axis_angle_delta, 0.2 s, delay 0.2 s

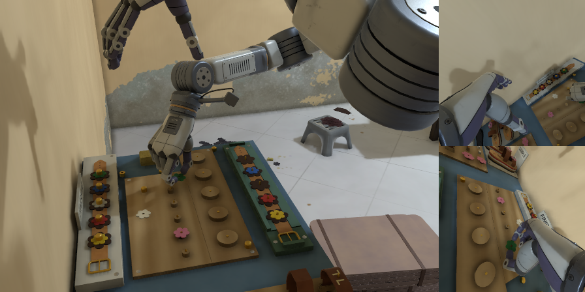R 589 -150 24, 0 0 -100, 57 82 0, 13, tips 17 26 107, 18 65 108, 7 44 63, -10 41 57, -22 41 52. L 612 28 355, 0 0 -100, -100 0 0, 96, tips 15 12 123, 21 -106 124, 4 -106 125, -13 -107 122, -28 -104 102. Base. Camera 608 659 546, -12 -87 -48, -99 14 -1

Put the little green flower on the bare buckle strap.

right position: -7.1 -4.1 0.2; rotation: -0.28 -0.89 0.35 0.1; gripper: 0.0; thumb: 0.1 0.4 -0.2; index: 0.1 -0.5 -0.2; middle: 0.0 0.1 -0.1; ring: -0.1 0.1 -0.1; little: 0.0 0.0 0.0
left position: 0.0 0.0 0.0; rotation: 0.97 -0.03 -0.25 0.1
base: 0.0 0.0 0.0
